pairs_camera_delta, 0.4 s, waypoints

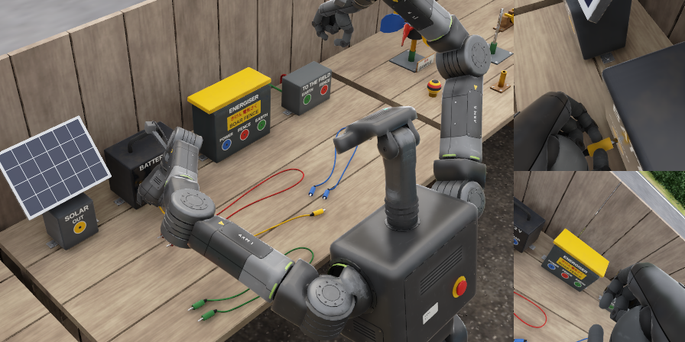R 174 -297 1626, 0 78 62, -69 -45 56, 10, tips 18 29 107, 18 65 108, 6 43 74, -10 40 66, -22 39 59. L -270 64 1831, -8 34 94, 67 -67 30, 1, tips 17 -35 106, 18 -56 108, 7 -45 63, -10 -43 56, -22 -42 51. Base. Camera 1236, 0 -78 -63

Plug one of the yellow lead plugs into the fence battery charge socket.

R: position x=+0 y=+0 z=+0 grip=+1 thumb thumb_x=+0 thumb_y=+0 thumb_z=+0 index index_x=+0 index_y=+1 index_z=+0 middle middle_x=+0 middle_y=+0 middle_z=+0 ring ring_x=+0 ring_y=+0 ring_z=+0 little little_x=+0 little_y=+0 little_z=+0 | L: position x=-4 y=-3 z=+3 rotation rx=-0.6 ry=+0.3 rz=-1.1 grip=-1 thumb thumb_x=+5 thumb_y=-25 thumb_z=-17 index index_x=+6 index_y=+24 index_z=-19 middle middle_x=+0 middle_y=+0 middle_z=+1 ring ring_x=+0 ring_y=+0 ring_z=-1 little little_x=+1 little_y=+1 little_z=+1 | base forward=+0 left=+0 turn_left=+0.0
